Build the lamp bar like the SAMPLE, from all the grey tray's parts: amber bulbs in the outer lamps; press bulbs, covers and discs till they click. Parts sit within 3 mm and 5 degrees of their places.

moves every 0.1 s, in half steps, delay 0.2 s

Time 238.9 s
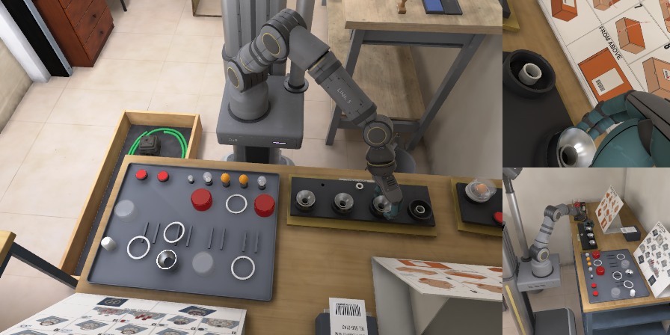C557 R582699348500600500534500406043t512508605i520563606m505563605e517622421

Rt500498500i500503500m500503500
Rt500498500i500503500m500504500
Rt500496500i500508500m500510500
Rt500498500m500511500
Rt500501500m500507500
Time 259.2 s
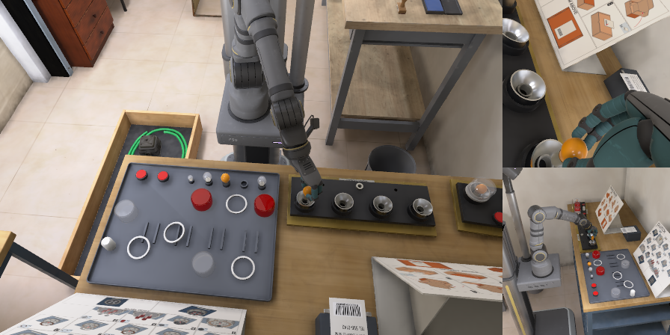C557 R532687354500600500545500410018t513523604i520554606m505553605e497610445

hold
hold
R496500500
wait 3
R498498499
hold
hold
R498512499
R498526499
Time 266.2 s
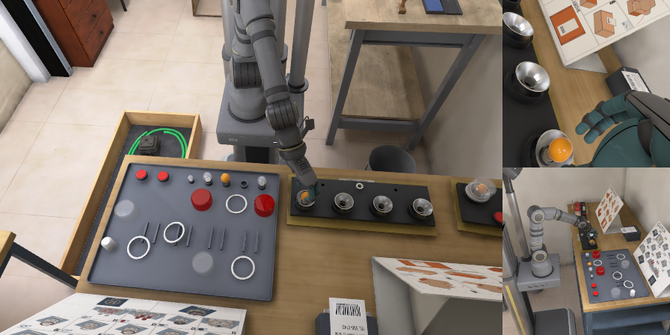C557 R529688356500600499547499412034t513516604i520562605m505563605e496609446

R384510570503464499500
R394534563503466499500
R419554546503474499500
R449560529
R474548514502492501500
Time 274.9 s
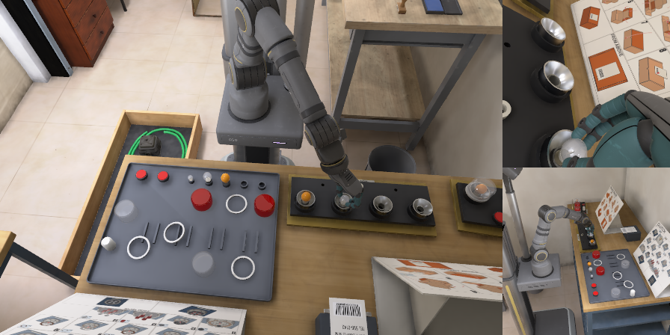C557 R557695352500600500567500426018t513523605i520554605m506554605e502614430

Rt500495500i500505500m500505500
hold
Rt500497500i501503500
hold
Rm499501500
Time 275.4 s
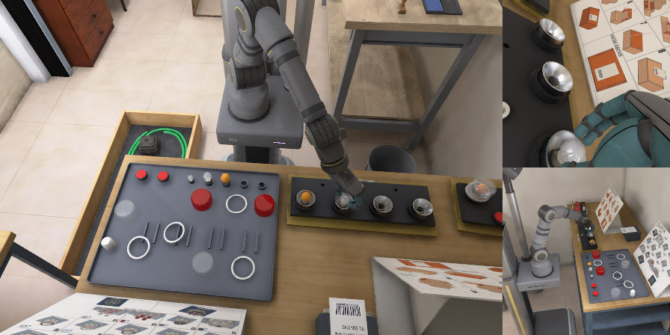C557 R557694352500600500567500426029t513518605i519559605m506560605e502613430

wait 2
R493474501
R482452505t500498500i500503500m500502500
R446440512500502500500t500497500m500503500
R408448523500504500500i500503500
R376466531502506501500
R358482536503506499500
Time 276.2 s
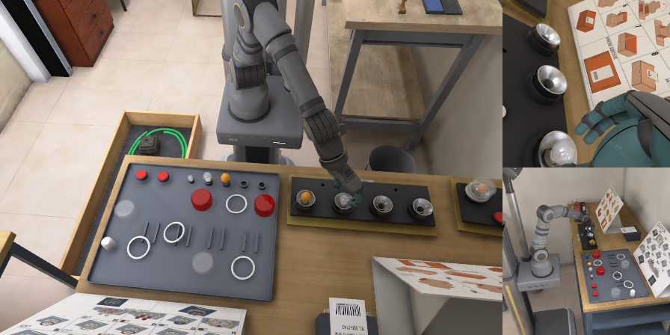C557 R555689352500600500567500426033t512517605i520562605m505562605e501612433

R351494537502506501500
R350498539500506500500
R348500538500506500500
R350500539500506500500
R348500538502506501500
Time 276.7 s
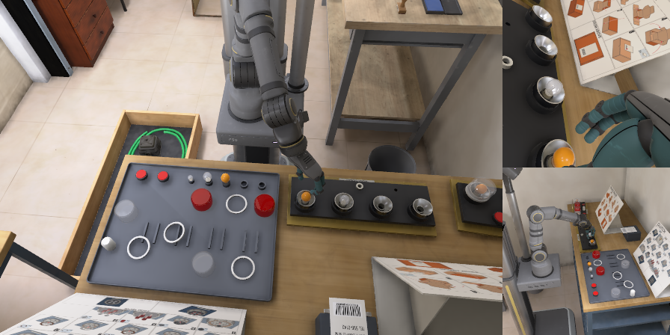C557 R530685359500600500564500423036t512515605i520563605m505563605e496609448

R350500539502506501500
R348500538502506501500
R348500538500506500500
R348500538500508500500
R350502539
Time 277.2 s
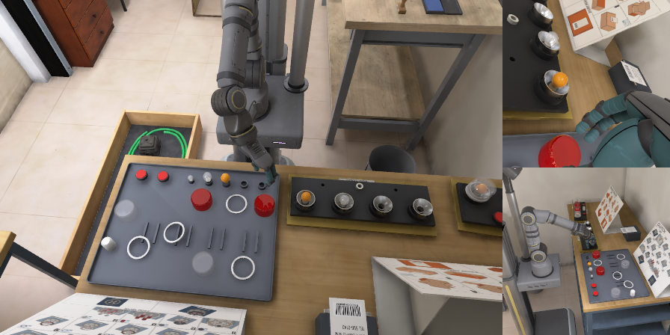C557 R501685366500600500561500420036t512515605i520563605m505563605e494609457

R355518537502506501500
R368534534502506501500
R401554525
R436560515
R468548507
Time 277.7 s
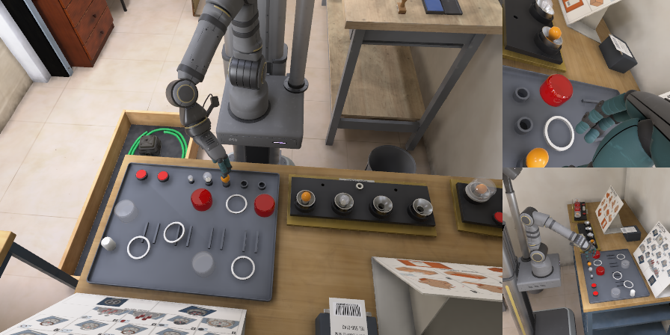C557 R473687373501600500557500418036t512515605i520563605m505563605e492609454

R486530502
hold
hold
hold
hold
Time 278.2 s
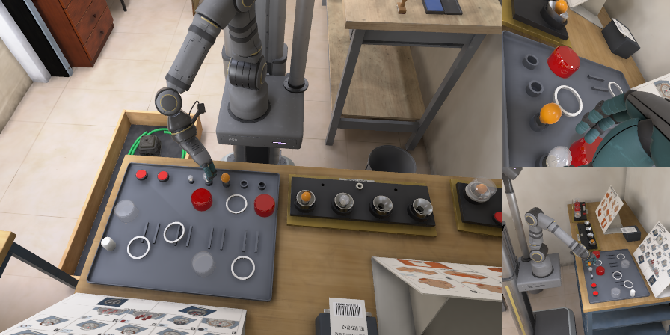C557 R465695376501600500556500417036t512515605i520563605m505563605e490609448

R500510500
R500522500t500504500i500497500m500497500
R498534499t500506500i500495500m500495500
R499540497i500495500m500495500
R499532497t500505500i500494500m500495500
R498520499499502502500t500505500i500494500m500494500
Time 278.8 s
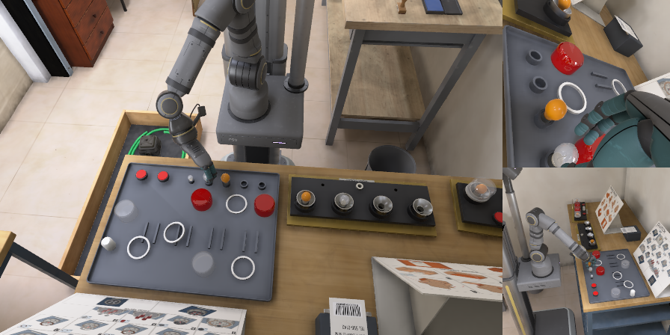C557 R465698376500600500556500417028t513519605i520560605m505560606e489610447

R500508500i500494500m500494500
Rt500504500i500494500m500494500
R500500500500500500500t500501499i500498499m500499499
Rt501506499i499498499m500498499
Rt501509498i499497499
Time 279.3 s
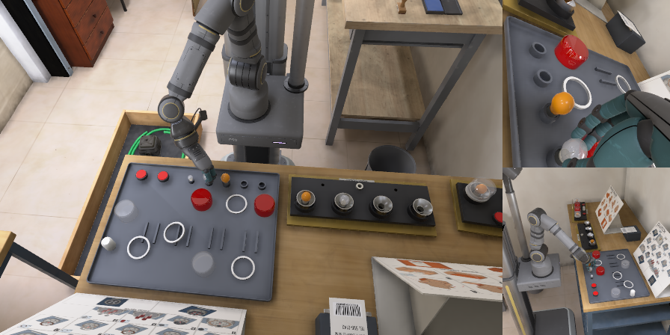C557 R465702376500600500556500417018t512523605i520553606m505553606e488610445

Rm500497499
R499496497i499495499
R499474497
R501446498
R508408497
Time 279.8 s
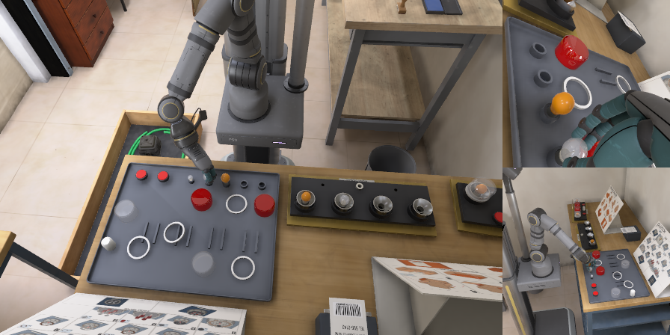C557 R465701376500600500556500417017t513524605i520554606m505554606e488610445

R522386495
R555392486
R591414480
R621448472
R638474469
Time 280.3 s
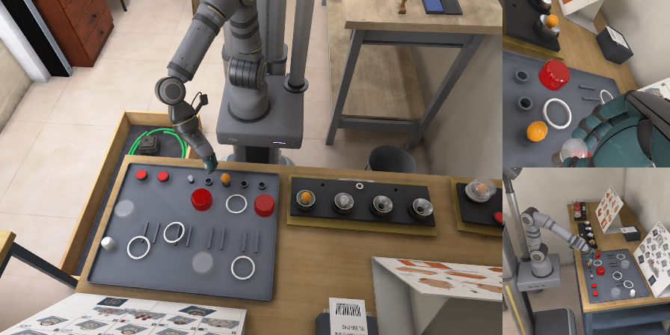C557 R469685374500600500556500417017t513524605i520554606m505554605e492609454

R646490466
R650498466500498500500
R650500466
R650500466
R649500468
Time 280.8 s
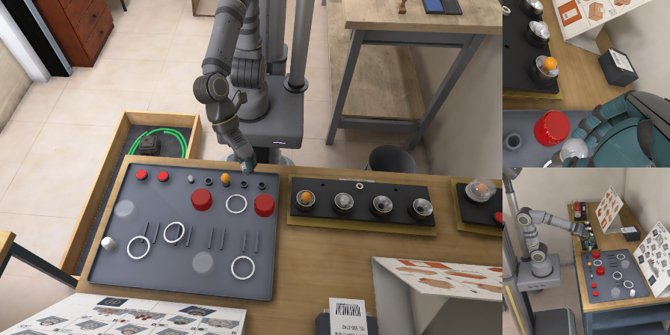C557 R496680368499600501556501417017t513524605i520554606m505553605e495610461

R649500468
R649500468499498497500
R648500465
R648500465
R648500465
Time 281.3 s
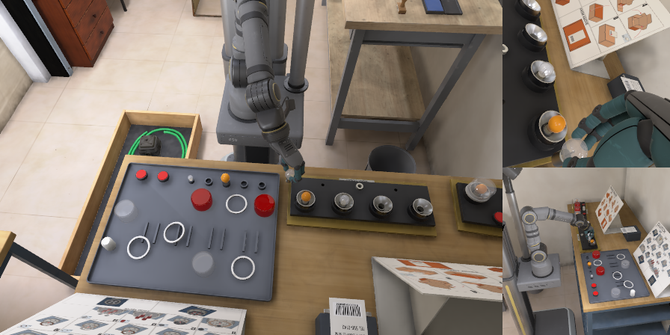C557 R524680362499600501557501418017t513524605i520554606m505553605e496609456

R650498466
R650498466
R650498466
R650500466
R646508466
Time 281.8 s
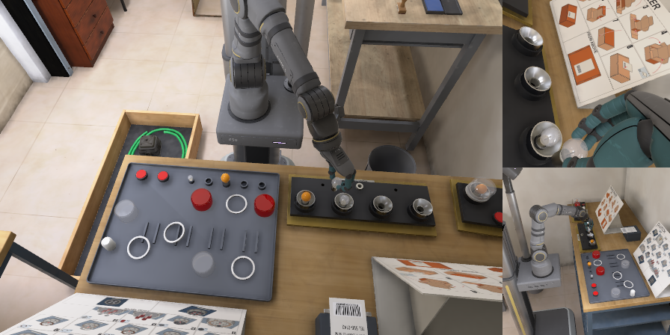C557 R553680356499600501557501418017t513524605i520554606m505553605e498610442

R638518469
R607534474
R572544483
R537538491
R515524496
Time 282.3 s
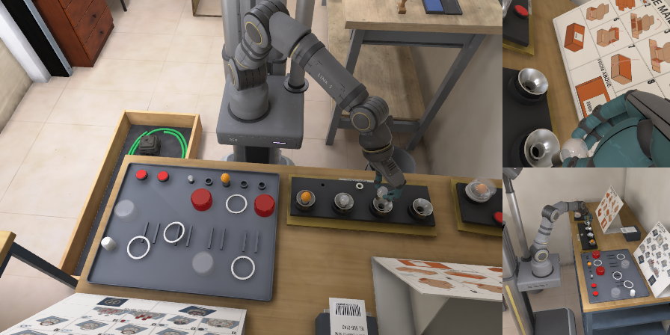C557 R579683350499600501557501418017t513524605i520554606m505553605e508617425

hold
hold
hold
R496500498500498500500
hold
hold
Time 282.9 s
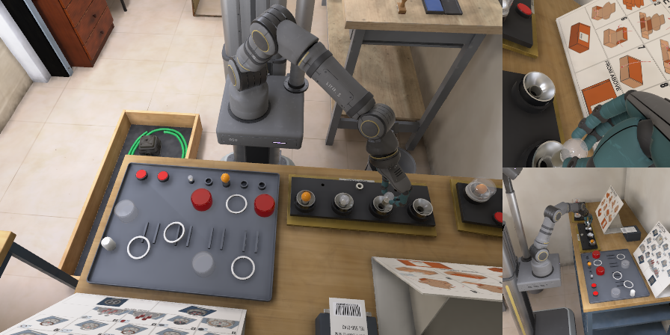C557 R583687349500600500557500418017t513524605i520554606m505553605e511619422

R497498501
R497500501
R497510501
R497524503
R497532503
R497534503
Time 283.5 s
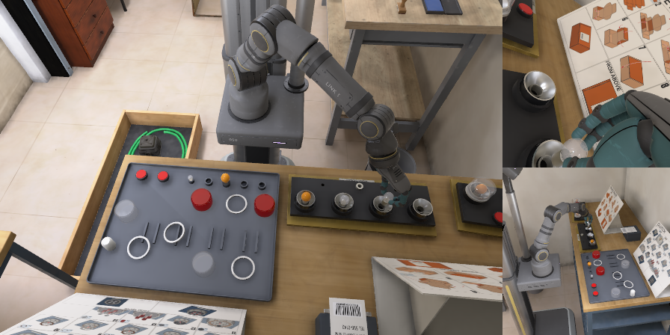C557 R583687349500600500558500418017t513524605i520554606m505553605e511619422

R496530498
R496528498
R496520498
hold
hold
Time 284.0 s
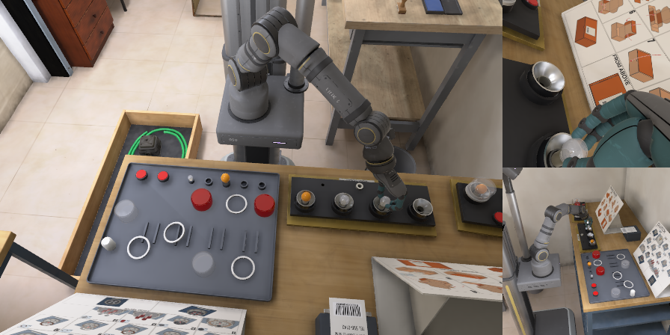C557 R582693349500600500558500418017t513524605i520554606m505553605e512620420

Rt499507498i500496499
hold
hold
R498502499t501515495i499492497m500493497
R498504499t503525490i498487495m499488495
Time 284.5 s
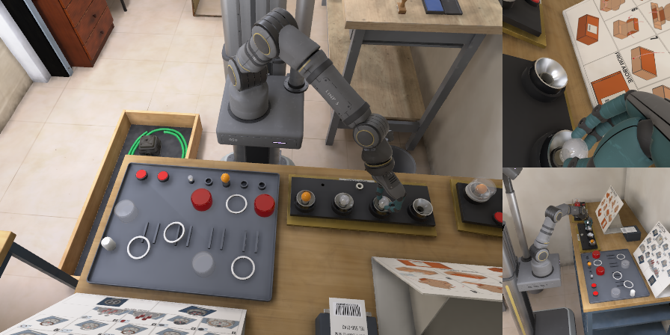C557 R582695349500600500558500418017t512524604i520553606m505554605e512620420

R498510499t505532485i497484493m499484492
R498514499
R498520499i497484494m500485493
R498526499
R498532499
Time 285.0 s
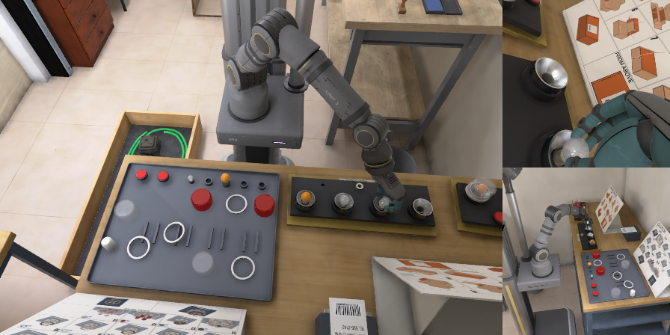C557 R582695349500600500558500418014t511525604i521552605m504552605e512621420

R498538499
hold
hold
hold
hold
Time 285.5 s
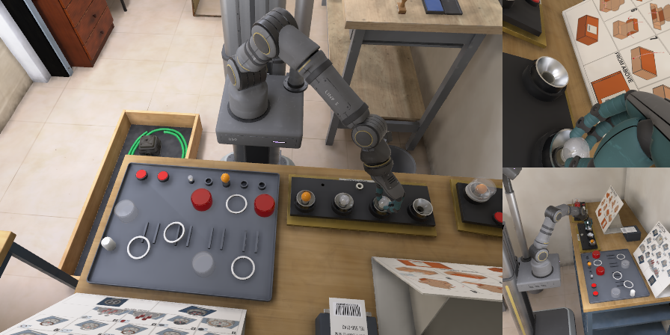C557 R582696349501600499558499418014t511525604i522551605m505552604e513621420

R498524499
R498512499
R498500499
R498492499
R500490500
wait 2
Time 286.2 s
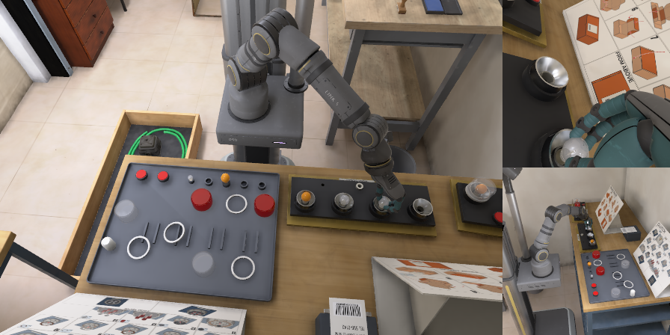C557 R582695349500600500558500418014t511525604i522551605m505552605e512621420

hold
Rt504524491i496489496m499488495
Rt501509498i499496499m500496498
R498494499t500499500i500501500m500501500
Ri501501500m501502500
Rt500499500i501502500m500502500
Rt500499500i500503500m500503500
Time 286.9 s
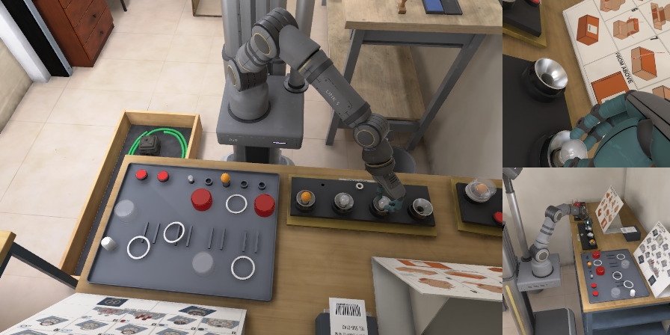C557 R582695349500600500558500418017t511523604i522552605m505553605e512620420

Rt501495500i500507500m500505500
Ri499507500m500505500
Ri498505500
Rt501499500
hold
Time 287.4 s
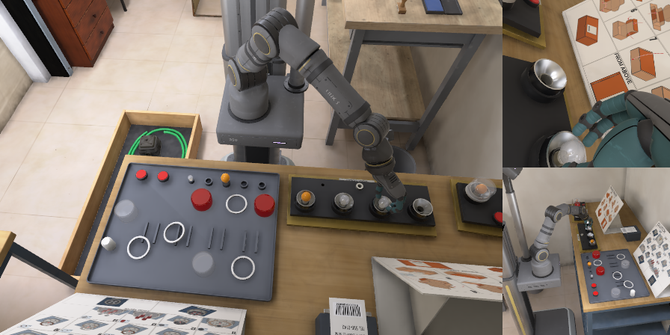C557 R582694349500600500558500418028t512519604i522559605m505559605e512620420

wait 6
R491474500
R480450504t500497500i500503500m500503500
R444440512500502500500
R406448523500504500500m500503500
R372466529
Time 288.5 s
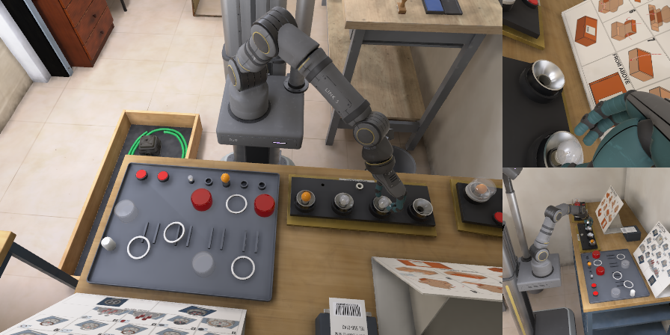C557 R582692349500600500558500418030t512518604i520561605m505560605e511620421

R356482535500504500500
R349492536500504500500
R347498535502506501500
R347500535
R347500535502506501500
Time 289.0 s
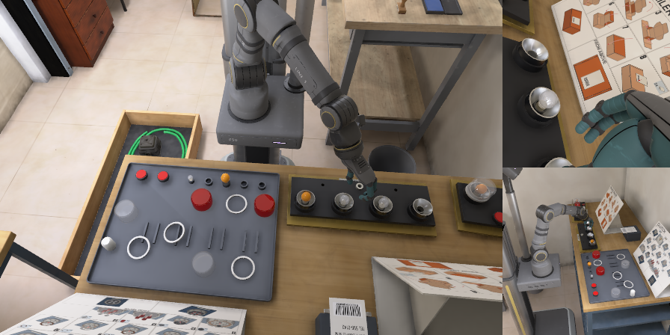C557 R560685354500600500556500417035t512515604i520563605m505563605e500612435

R347500535
R347500535500504500500
R347500535500504500500
R347500535500504500500
R347500535500504500500
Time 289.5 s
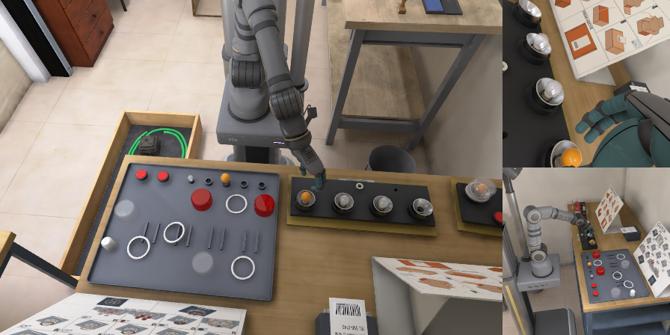C557 R531685361500600500553500415035t512515604i520563605m505563605e497609452

R347500535500504500500
R347500535502504501500
R350502534502504501500
R354516534502504501500
R367534531
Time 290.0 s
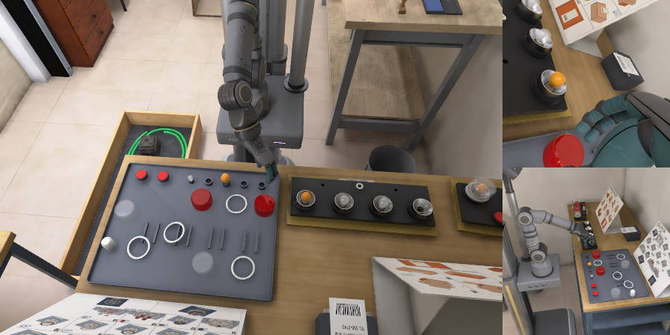C557 R502685368501600499551499414035t512515604i520563605m505563605e496610461

R399554524502504501500
R436562515
R468550507
R486530502
R496512500499500502500
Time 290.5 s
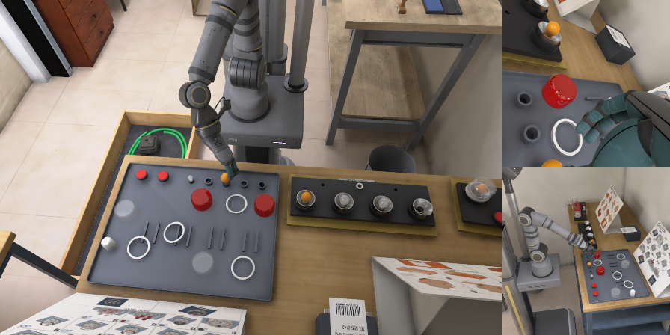C557 R479691374501600500549500413035t512515604i520563605m505563605e494609458

hold
hold
hold
hold
hold
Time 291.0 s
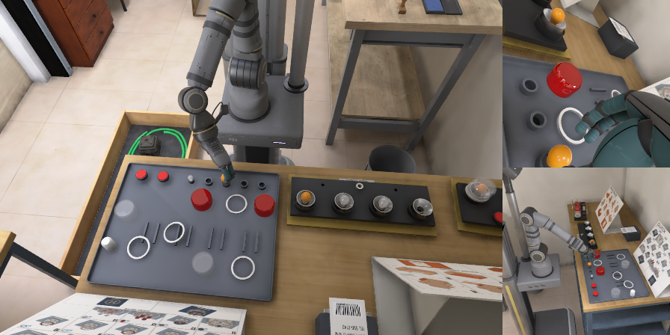C557 R478695374500600500548500413035t512515604i520563605m505563605e493609456

hold
R499500497
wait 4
R501510498
R500522500t500503500i500497500m500497500
R500536500t500505500i500495500m500495500
R498540499m500495500
R498532499t500504500i500495500m500495500
Rt500504500i500495500m500495500
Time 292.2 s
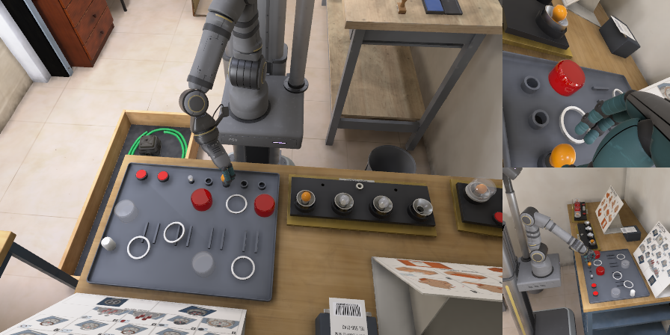C557 R478698374500600500548500413031t512518604i520561605m505561605e492609454

Ri500495500m500495500
Rt500504500i500495500m500495500
Rt500499500i500499500m500494500
Rt500501500i499499500m500499500
Rt501506499i499498499m500498499
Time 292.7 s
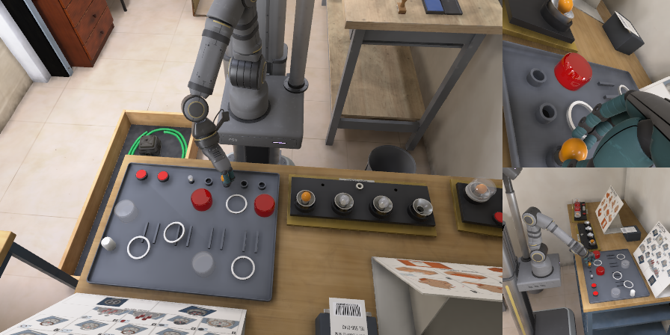C557 R478702374500600500548500412019t512522604i521554605m505554606e492609452

Rt501507498i499497499
R501496498t501506499
R501474498m500497499
R501444498t500505499
R506408496
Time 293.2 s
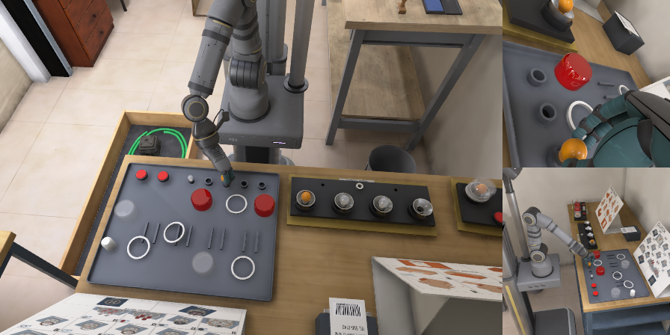C557 R478702374500600500548500413018t513523604i520554605m505553606e492609452

R519386491
R551392480
R587414465
R616448454501498498500t500506499
R634474447
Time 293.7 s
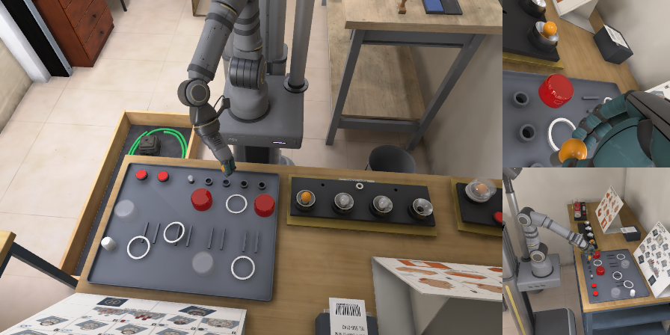C557 R480686373500600500548500413018t513523604i520554605m505552606e494610460

R642490449t500507498i500496499
R645498452m500496498
R647500458500498500500
R648500460
R651500464
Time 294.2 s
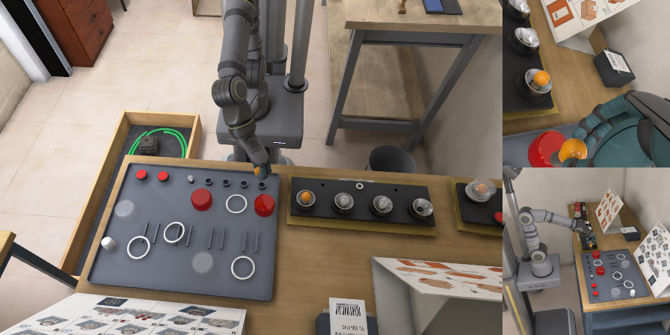C557 R505680364500600501549501413017t512523604i520553605m505552606e496609459

R651500468499498497500
R652500471
R651498473499498497500
R652498476
R652498476
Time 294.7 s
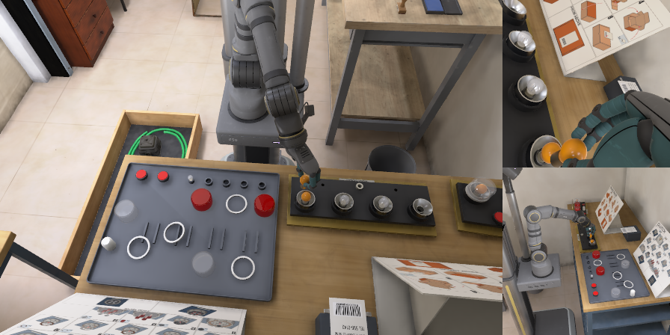C557 R533680357499600501550501414017t512523604i520553605m505552605e497609450

R651498477
R651500477
R651500477498498499500
R651500477
R651500477
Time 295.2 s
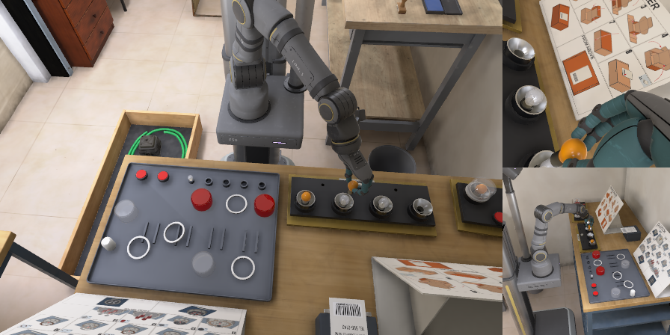C557 R563680353500600501551501414017t512523604i520553605m505552605e501612434

R650502476
R647508477
R637518480499498497500
R609534484
R573544490
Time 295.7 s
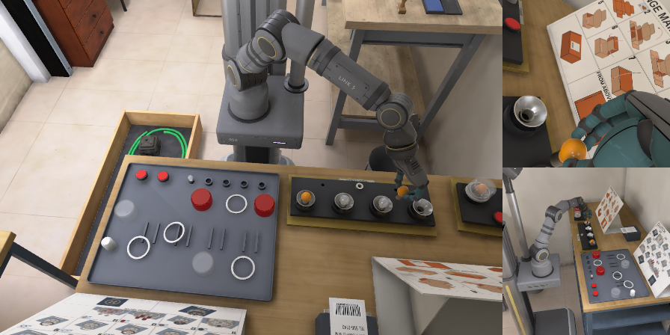C557 R592680348499600501552501414017t512523604i520553605m505552605e516623419

R538538493
R515522496498500499500
hold
R498502499
hold
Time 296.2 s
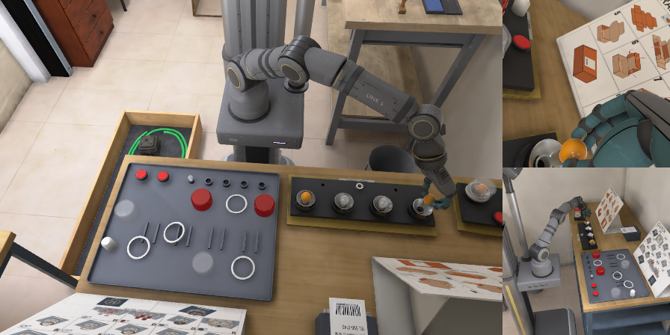C557 R607686346500600500553500415017t512523604i520553605m505552605e527634413

hold
R497512501
R497524503
R497534503
R497532501
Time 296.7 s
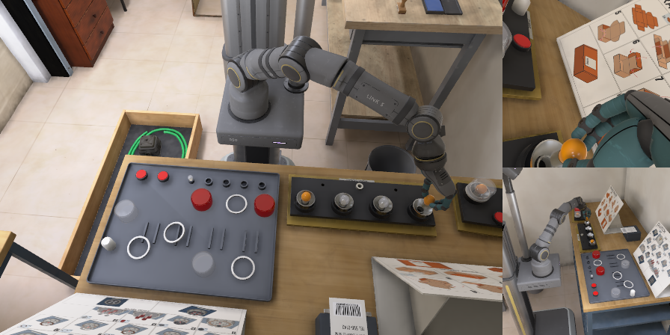C557 R607687346500600500552500415017t512523604i520553605m505552605e528634413

R498530499
R499526497
R498520499
R498512499
hold
